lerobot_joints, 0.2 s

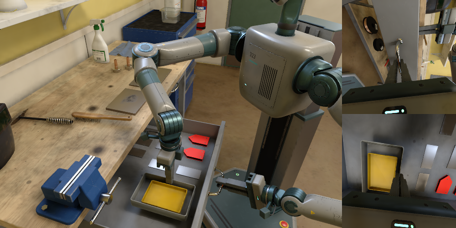R joints 90 6 -104 92 -91 76 -48, 555 73 78, 0 -1 -100, -71 -71 1, 3. L joints 1 69 -52 132 20 0 113, 381 151 49, 45 -84 -30, 22 -22 95, 11. Torso joints 664. Camera 835 642 805, -37 -74 -57, -90 45 0
{"right_j1.pos": 90.0, "right_j2.pos": 5.8, "right_j3.pos": -104.4, "right_j4.pos": 92.4, "right_j5.pos": -90.8, "right_j6.pos": 75.8, "right_j7.pos": -48.2, "right_grip.pos": 2, "left_j1.pos": 0.9, "left_j2.pos": 69.2, "left_j3.pos": -52.5, "left_j4.pos": 132.3, "left_j5.pos": 19.5, "left_j6.pos": 0.1, "left_j7.pos": 112.6, "left_grip.pos": 9, "t1.pos": 663.7}

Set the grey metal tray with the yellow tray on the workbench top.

{"right_j1.pos": 94.7, "right_j2.pos": 9.7, "right_j3.pos": -102.1, "right_j4.pos": 97.7, "right_j5.pos": -87.1, "right_j6.pos": 78.3, "right_j7.pos": -47.7, "right_grip.pos": 0, "left_j1.pos": 0.5, "left_j2.pos": 69.4, "left_j3.pos": -52.0, "left_j4.pos": 132.5, "left_j5.pos": 19.7, "left_j6.pos": 0.4, "left_j7.pos": 112.8, "left_grip.pos": 0, "t1.pos": 663.4}
